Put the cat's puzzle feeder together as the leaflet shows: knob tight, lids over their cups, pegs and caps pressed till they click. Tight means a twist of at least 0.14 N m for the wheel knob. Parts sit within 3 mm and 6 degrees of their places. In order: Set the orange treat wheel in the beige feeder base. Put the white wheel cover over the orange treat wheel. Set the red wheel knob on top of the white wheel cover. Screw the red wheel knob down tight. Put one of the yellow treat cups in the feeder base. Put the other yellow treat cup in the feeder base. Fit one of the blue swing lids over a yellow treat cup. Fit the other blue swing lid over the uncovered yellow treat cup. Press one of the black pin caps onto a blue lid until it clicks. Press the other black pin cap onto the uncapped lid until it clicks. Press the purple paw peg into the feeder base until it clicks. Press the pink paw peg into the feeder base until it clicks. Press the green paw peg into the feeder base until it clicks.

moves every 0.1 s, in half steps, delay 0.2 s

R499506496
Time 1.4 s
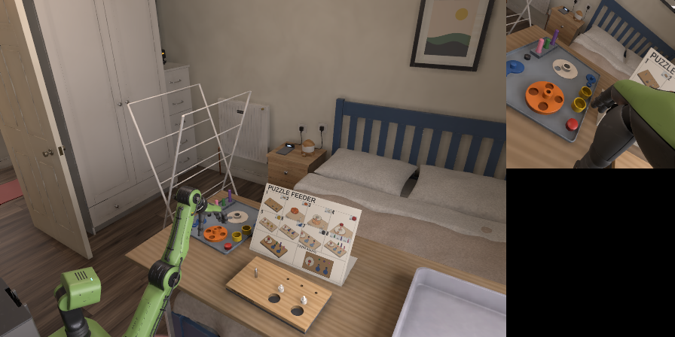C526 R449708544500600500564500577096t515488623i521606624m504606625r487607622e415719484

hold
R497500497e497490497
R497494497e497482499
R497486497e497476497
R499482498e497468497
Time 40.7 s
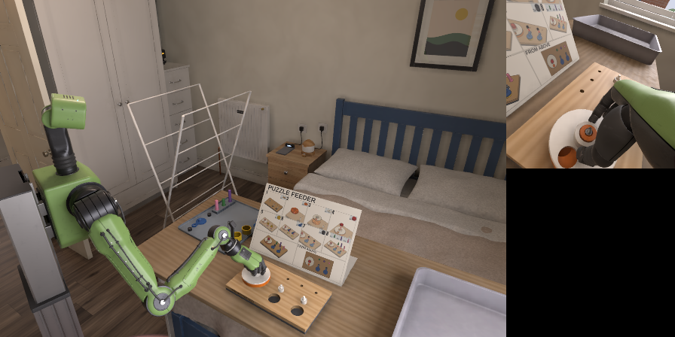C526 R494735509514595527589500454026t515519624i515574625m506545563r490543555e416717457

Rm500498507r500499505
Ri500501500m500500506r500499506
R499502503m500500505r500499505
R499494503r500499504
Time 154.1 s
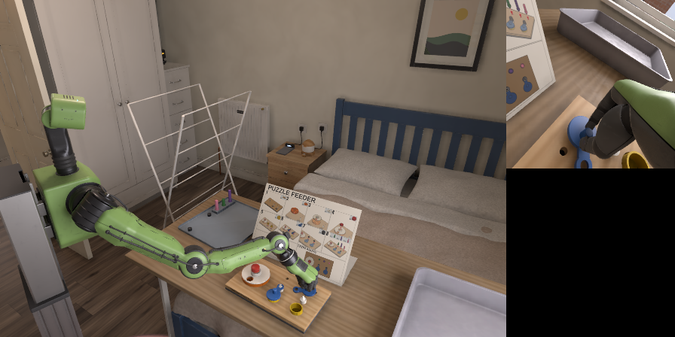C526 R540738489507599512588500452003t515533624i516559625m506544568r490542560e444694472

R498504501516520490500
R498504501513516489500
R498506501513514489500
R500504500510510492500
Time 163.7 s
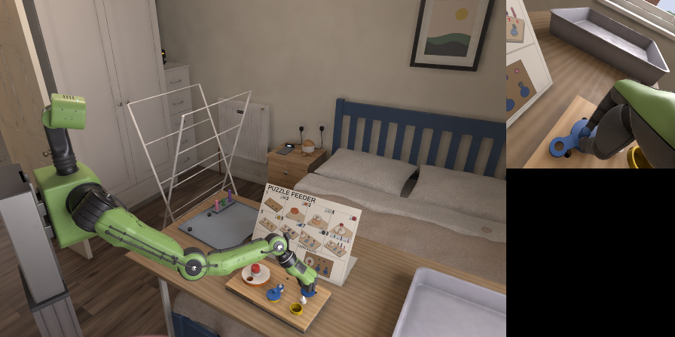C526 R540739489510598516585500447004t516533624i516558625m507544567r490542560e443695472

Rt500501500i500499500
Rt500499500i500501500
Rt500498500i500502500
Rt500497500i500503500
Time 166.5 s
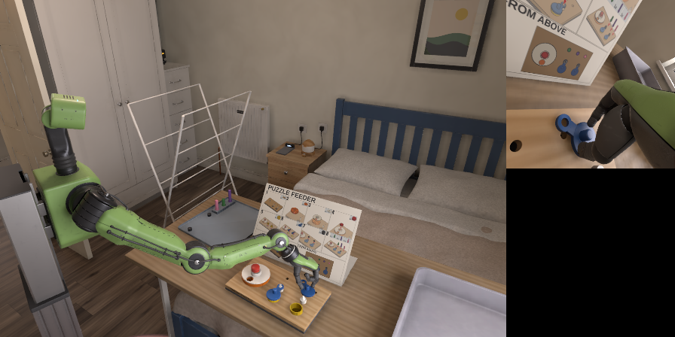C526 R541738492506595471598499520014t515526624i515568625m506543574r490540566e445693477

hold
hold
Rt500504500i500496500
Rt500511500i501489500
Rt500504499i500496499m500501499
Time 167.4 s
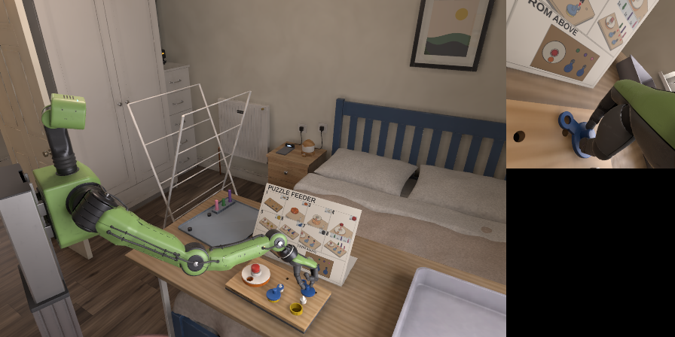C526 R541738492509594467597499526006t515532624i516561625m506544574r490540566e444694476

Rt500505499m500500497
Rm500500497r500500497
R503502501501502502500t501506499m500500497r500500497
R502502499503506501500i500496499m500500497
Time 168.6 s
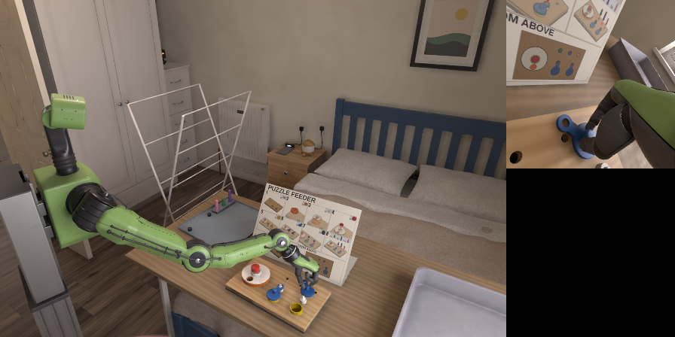C526 R541738492501598480600500505004t515533624i516559626m506544567r490542560e446691477

R501504497515522499500
R500502500515524499500
R499504498514524497500
R501504497513522495500
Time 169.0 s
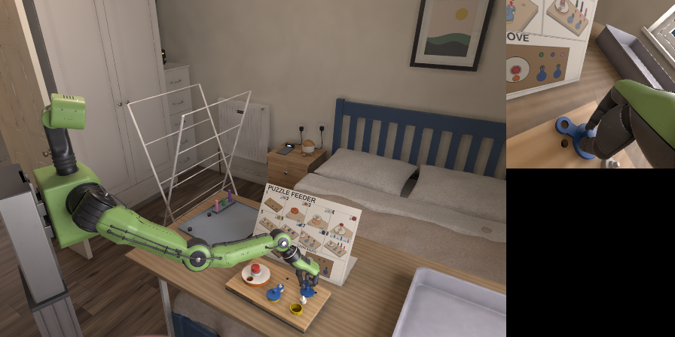C526 R541738491499600491599500487004t515533624i516559626m506544567r490542560e446690477

R501502497513522495500
R499504498511520496500
R500504500508514497500
R500502500504508499500
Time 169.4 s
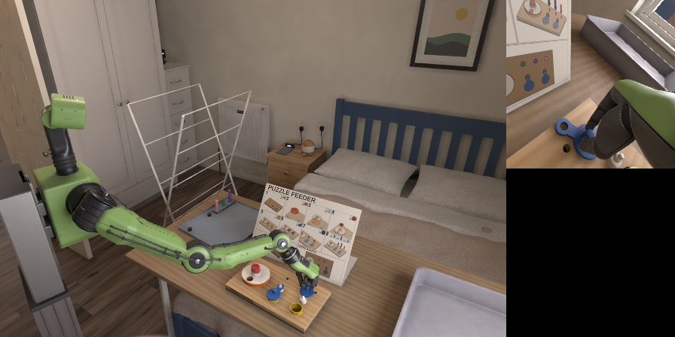C526 R541738491501600502595500470004t515533624i516559626m506544567r490542560e446691476

R501502502502504499500
hold
hold
R503490501
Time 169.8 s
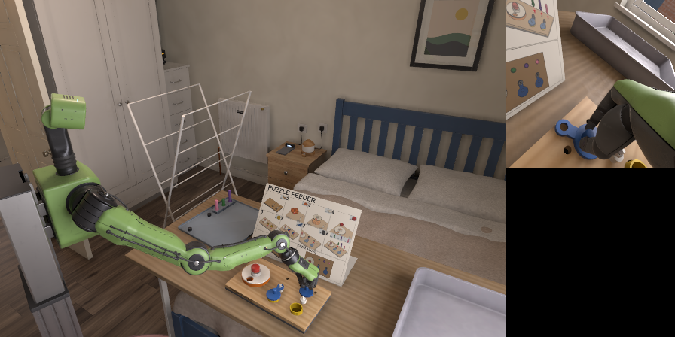C526 R541738491503600506593500463004t515533624i516559625m506544567r490542560e445692475

R499476498498502501500
R492460484496506501500
R484452467494512502500
R480462461498520501500
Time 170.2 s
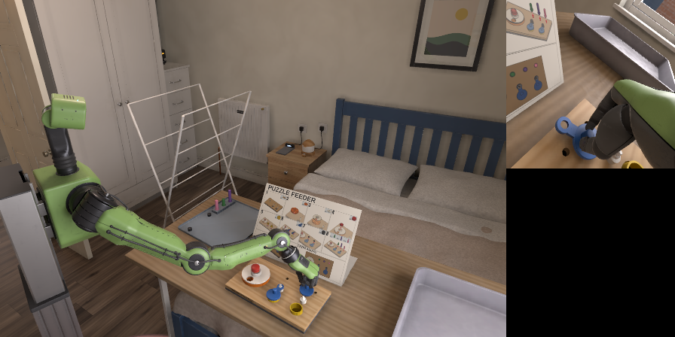C526 R541735491503600506593500462004t515533624i516559626m506544567r490542560e446692474

R475482458504530499500
R471494453504534499500
R469498447502534499500
R472502452502532499500
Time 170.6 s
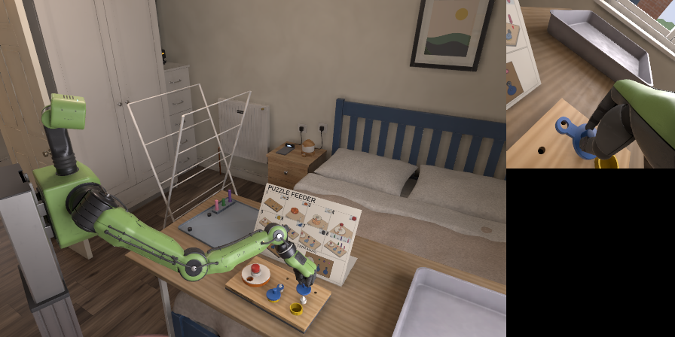C526 R536727482503600505586500449004t515533624i516559626m506544567r490542560e444693468

R478506461501526502500
R487516475
R496522489
R499516496498500501500
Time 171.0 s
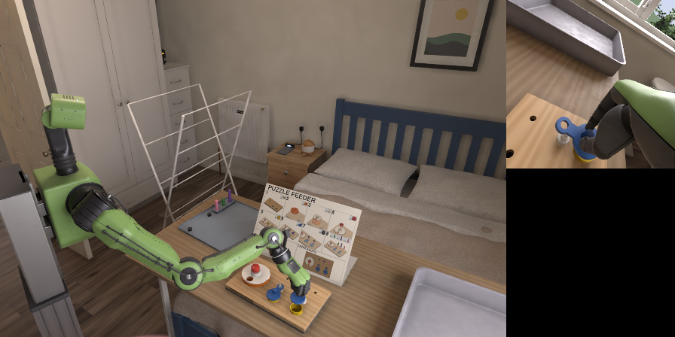C526 R531727472505600506572500430004t515533624i516559626m506544567r490542560e442695460

hold
hold
R501502502
hold
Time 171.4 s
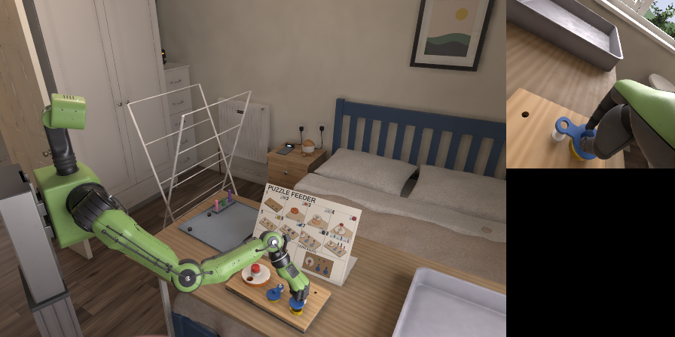C526 R530730470504600505571500429004t515533624i516559626m506544567r490542560e441696459

hold
R501504502498496501500
R501504502497494503500
R502506499495490504500
R502506499492488503500
R502510499494490502500
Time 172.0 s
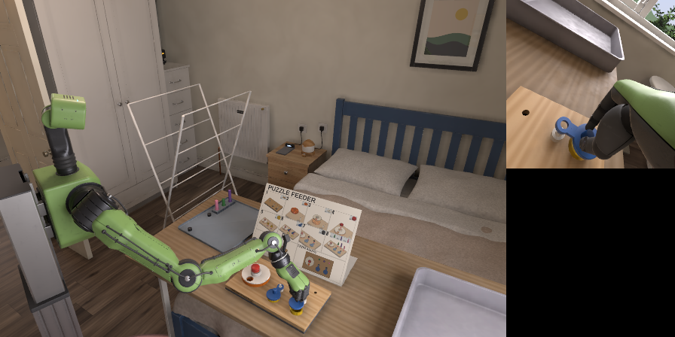C526 R530730470503600504572500431004t515533624i516559626m506544567r490542560e441696460

R501512502498494501500
R501514502
R501512502500498500500
R501508502
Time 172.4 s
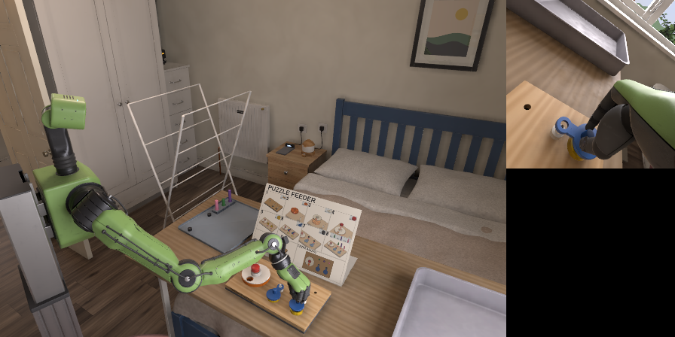C526 R530732470501600500577499436004t515533624i516559626m506544567r490542560e441696459

hold
hold
R502504499
R502506499
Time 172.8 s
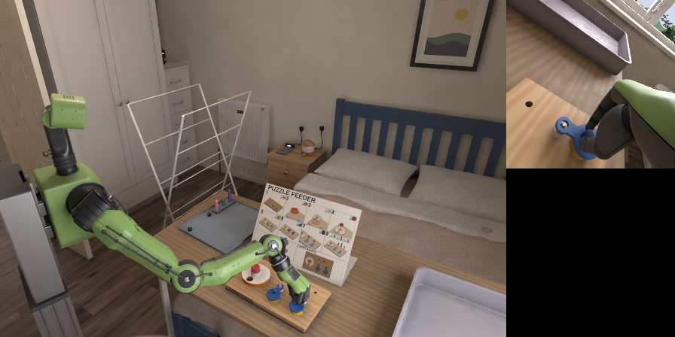C526 R530733470501600500578499437004t515533624i516559626m506544567r490542560e440697459

R503508501500498500500
R501508504
R501508504
R501506502
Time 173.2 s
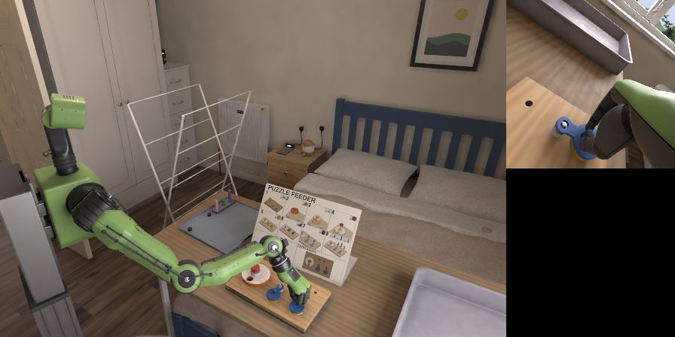C526 R530735470501600500578499438004t515533624i516559626m506544567r490542560e440697459

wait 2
Rt500504499i500497499r500500499
Rt500501500i500499500r500500499
Rt500499500i500501500r500500501
Rt500498500i500502500r500500501
Rt500497500i500503500
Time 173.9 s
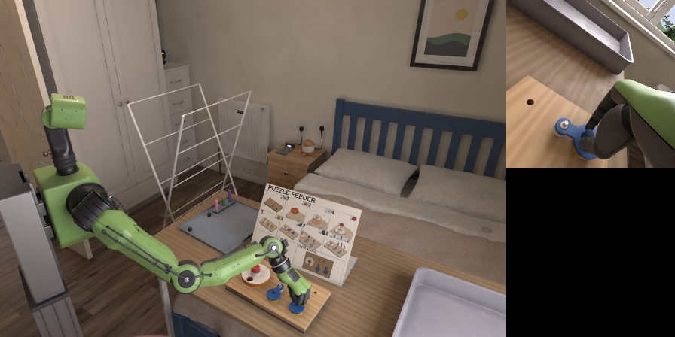C526 R530735470501600500578499438004t515533624i516559626m506544567r490542559e440697460

Rt500496500i499504500
Rt500496500i499506500m500499503r500499503
Rt500497500m500498504r500499504
Rm500499504r500499504
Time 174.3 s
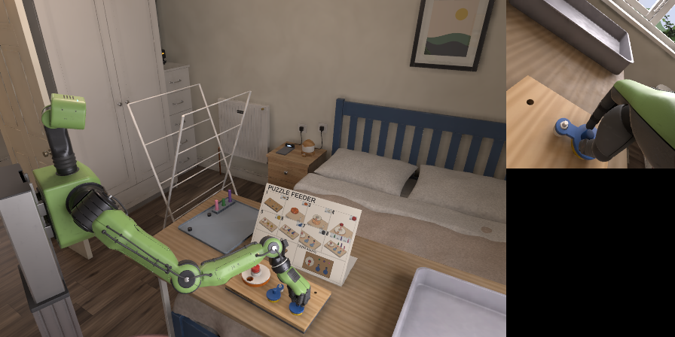C526 R530735470501600500578499438010t515529624i515563626m506544567r490541560e440697460

Rt500499500m500499503r500500503
Rm500500502r500500502
R501490502m500500502
R500476506500502500500
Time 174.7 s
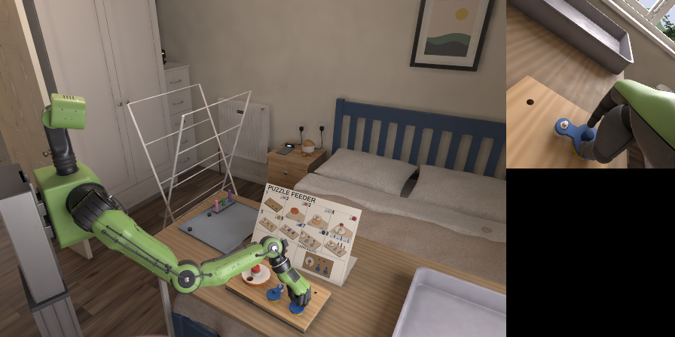C526 R530735470501600500578499438013t515527624i515567626m507542572r490540565e440697460

R491460522503504497500m500501502
R482454538505502496500t500498500i500501500
R479468543500490500500
R482486540494478506500
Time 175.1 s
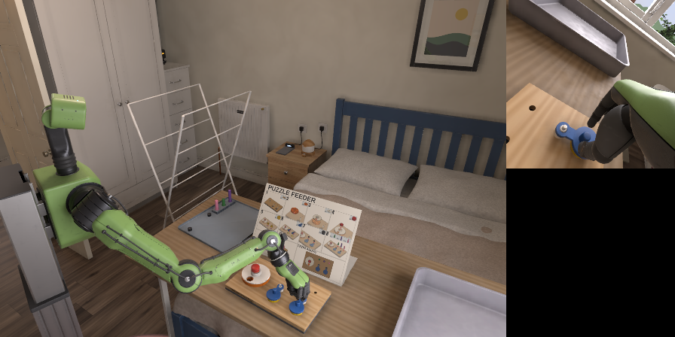C526 R529728473503600502577499436014t515527624i515567626m507543574r490540566e440697460

R483498542490470508500
R481500549491466505500
R473502563493466505500
R469502573495466504500
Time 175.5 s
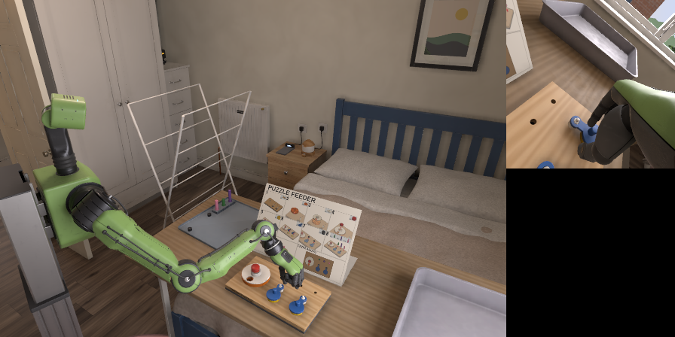C526 R524725482500600497587499451016t515525624i515568626m507543574r490540566e439698462

R465502576496464501500
R465504576496464501500
R465504576498466501500
R465504576498466501500
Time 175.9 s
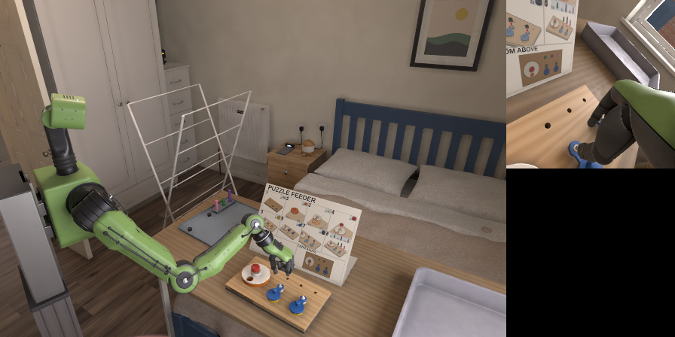C526 R517725497500600493597499477016t515525624i515568626m507543574r490540566e436703466

R465502576496464501500
R466502578498464501500
R464502579498464501500
R464504577498464501500
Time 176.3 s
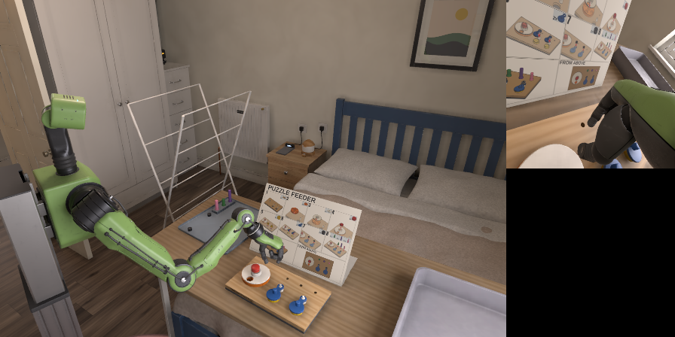C526 R509725512501600491600499504016t515525624i515568626m507543574r490540566e432708473

R464504577498464501500
R464502577498466501500
R463502575497466499500
R463502575497464499500
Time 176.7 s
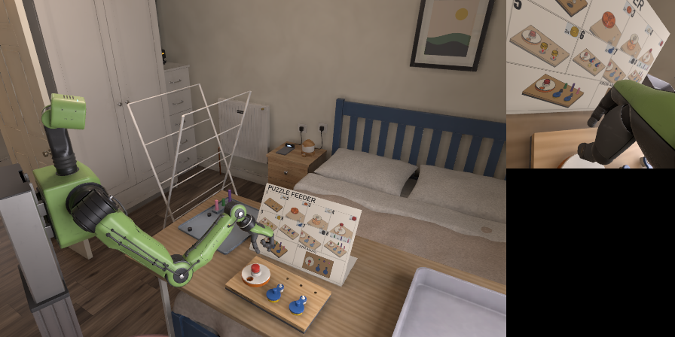C526 R501725529504599489595500531016t515525624i515568626m507543574r490540566e427712482

R463502575497464499500
R463502575497464499500
R463504575497464499500
R463504575497464497500
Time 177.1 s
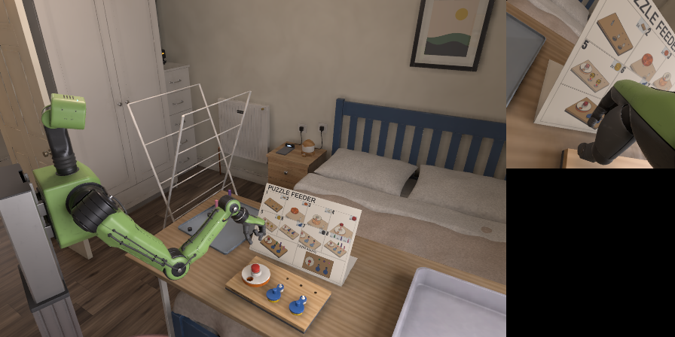C526 R493725544508599488583500555016t515525624i515568626m507543574r490540566e422713493

R465504570497466497500
R467502563496466495500
R474502547493466492500
R479506535492470490500
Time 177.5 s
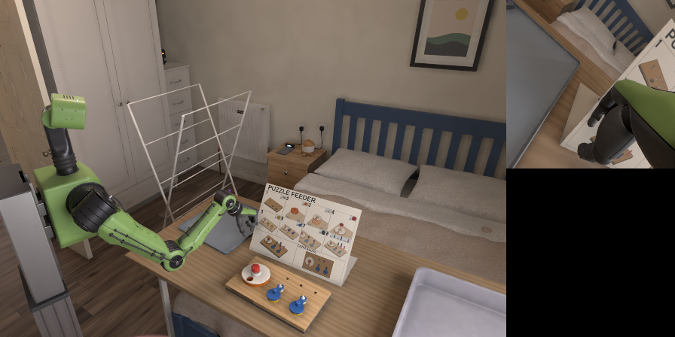C526 R486725560514598488565500576016t515525624i515568626m507543574r490540566e417713504

R478514540499478496500
R476522547503488503500
R482524538504494505500
R490524520
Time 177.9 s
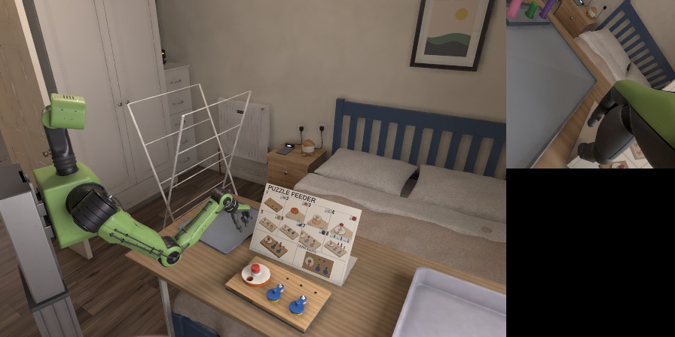C526 R481727569520597489549500587016t515525624i515568626m507543574r490540566e412713510

R496518508501500502500
hold
hold
hold
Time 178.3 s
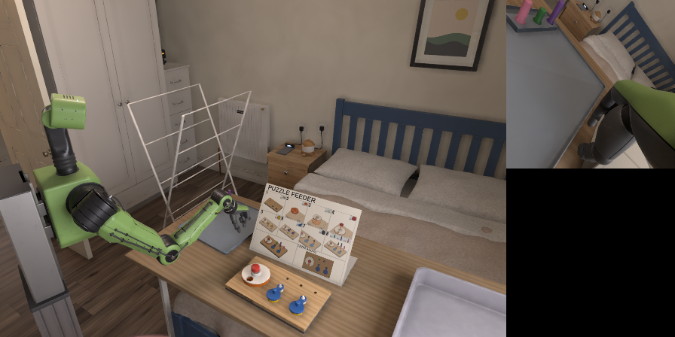C526 R479730573518598490548500588016t515525624i515568626m507543574r490540566e410713512

B500500504
B500500515
B500500531
R499502503 B500500546
R499502503500500500500 B500500557
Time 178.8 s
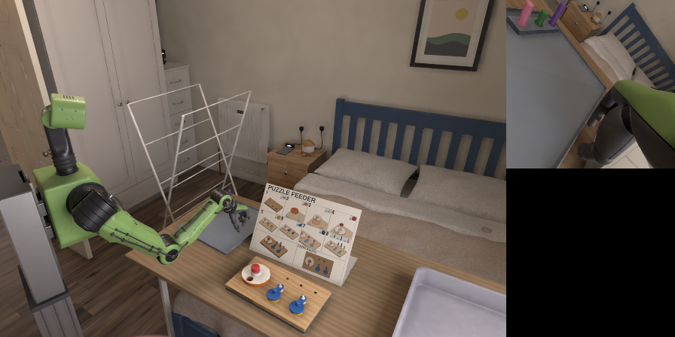C526 R478730575519598490546500589016t515525624i515568626m507543574r490540566e410713513

B500500564
R500502500 B500500568
B500500567
B500500562
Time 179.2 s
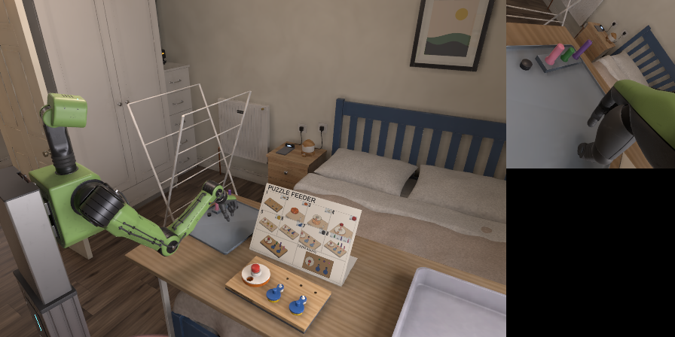C526 R462730598520598494531500595016t515525624i515568626m507543574r490540566e406713526

B500500554
B500500542
B500500528
R502502499 B500500512
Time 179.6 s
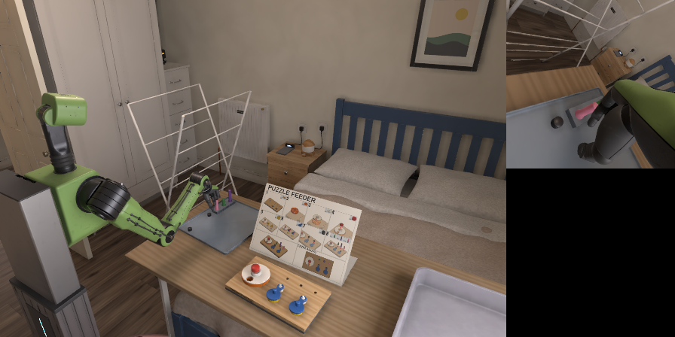C526 R441730621521598497512500599016t515525624i515568626m507543574r490540566e399713539

R503502497
R501502497
hold
hold
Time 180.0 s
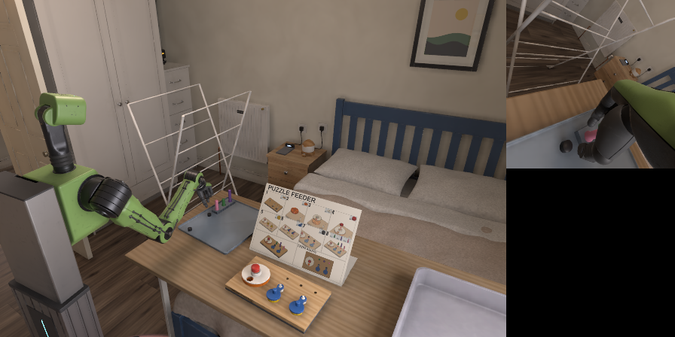C526 R434730626521598498507500600016t515525624i515568626m507543574r490540566e397713542

R500510500
R502520499500502500500
R505536496
R505548496500502500500
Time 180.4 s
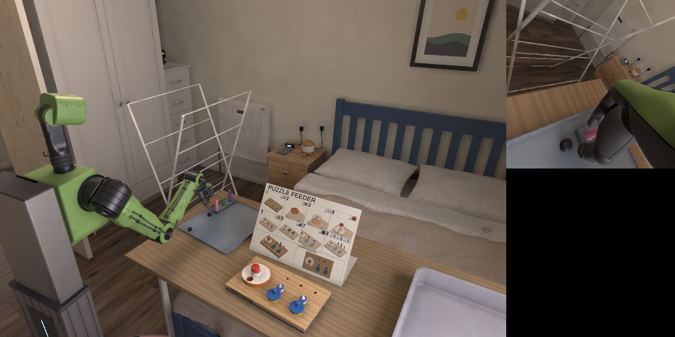C526 R435731626521598498508500600016t515525624i515568626m507543574r490540566e397713542

R503550497500502500500
R501548497500502500500
R502536499
R500524500
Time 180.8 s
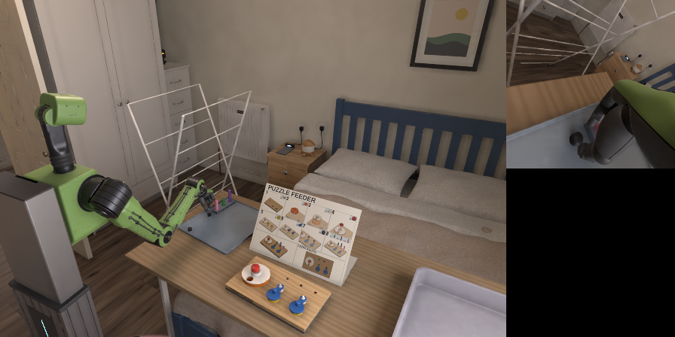C526 R435740625521598498509500600016t515525624i515568626m507543574r490540566e397715539

R498514501
hold
hold
Rt500504500i500495500
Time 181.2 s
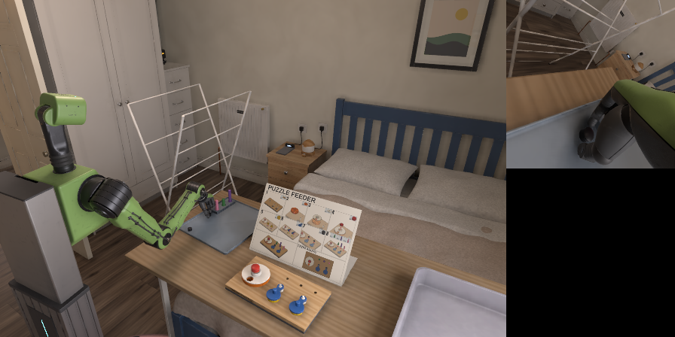C526 R436745625521598498510500600016t515525624i515568626m507543574r490540566e396716538

Rt500510500i500494500
R502502499t500505500i500493499
Rt500504500i501494499
hold
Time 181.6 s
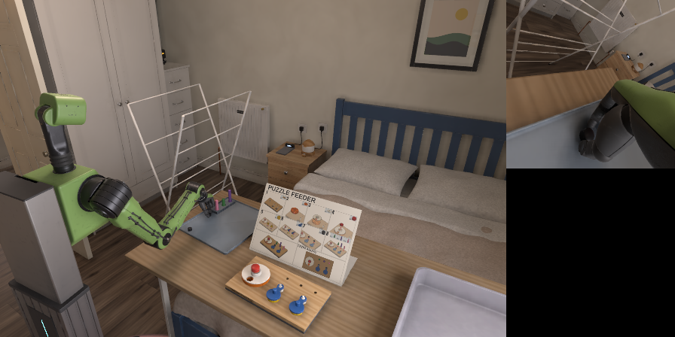C526 R435745625521598498510500600008t515530624i515564626m507543574r490540566e396716538

Rt501509498i501491498m500500498r500500499
Rt502516495i502486495m500500497r500500497
Rt502518494i503484494m500500497
Rt502518494i503483494m500500497r500500497
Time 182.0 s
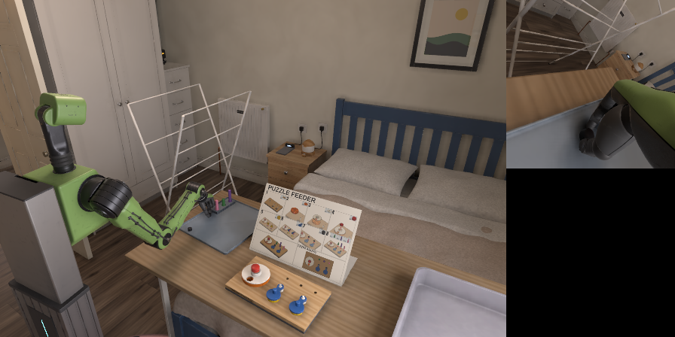C526 R436745625521598498510500600006t515531624i515561625m507543573r490540565e396716538

Rm500500497r500500497
Rm500500497
Rm500500497r500500497
hold
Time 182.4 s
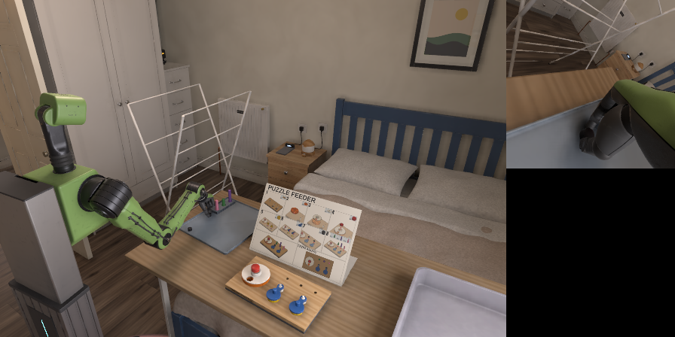C526 R436745625521598498510500600005t515532624i516561625m507544569r490540561e396716538

R500500500m500500497r500501497
R502492499
R505482496500502500500m500500497r500501498
R514478480501508502500
R527476463501516502500
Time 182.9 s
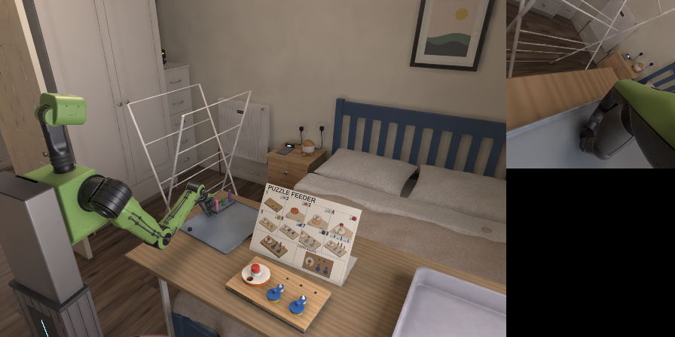C526 R436744625521598498510500600005t515532624i516561625m507544566r490541557e396716538

R541474443501522502500m500501499r500502499
R552470431501528502500
R556470425498530501500
R554470426498530501500
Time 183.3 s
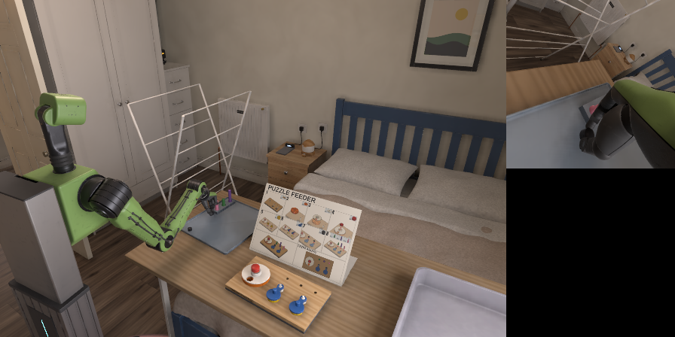C526 R441738617520598496521499598005t515532624i516561625m507544564r490542556e400718534

R550474431497528499500
R543478442499524498500
R531484457499518498500
R518492474497510499500
